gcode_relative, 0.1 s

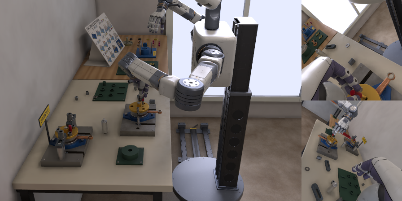R 315 -324 281, 10 29 -95, 33 89 30, 96, tips 15 -12 123, 21 106 124, 4 106 125, -13 107 122, -28 104 102. L 376 235 144, 0 2 -100, 32 95 2, 4, tips 14 -36 124, 24 -54 125, 6 -57 125, -10 -42 59, -22 -41 54. Camera 279 1551 842, 4 -88 -48, -100 -4 -1

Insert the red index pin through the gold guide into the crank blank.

T2 G91 G1 X1.0 Y0.9 Z-1.9 A-0.9 B-0.6 C0.0 S0.0
